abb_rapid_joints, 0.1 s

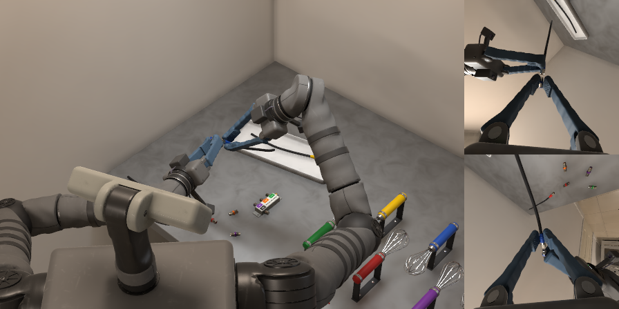R joints 53 32 -23 88 -133 113 70, 624 -160 254, 18 71 -68, -91 -15 -39, 9. L joints 67 18 -85 115 12 -82 138, 594 -118 278, 89 -45 -12, 31 77 -56, 8. Camera -781 -170 1515, 73 0 -68, -3 -100 -4
T_ROB_R: MoveAbsJ [52.9,31.9,-23.4,87.7,-132.7,112.9,70.5], vmax, fine, tool0;
T_ROB_R: g_MoveTo 8.8;
T_ROB_L: MoveAbsJ [67.1,18.2,-85.0,115.0,12.5,-81.7,137.5], vmax, fine, tool0;
T_ROB_L: g_MoveTo 7.6;

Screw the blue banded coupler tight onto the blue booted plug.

T_ROB_R: g_MoveTo 0.0;
T_ROB_L: MoveAbsJ [67.1,18.2,-85.1,115.0,12.3,-81.7,137.6], vmax, fine, tool0;
T_ROB_L: g_MoveTo 0.3;
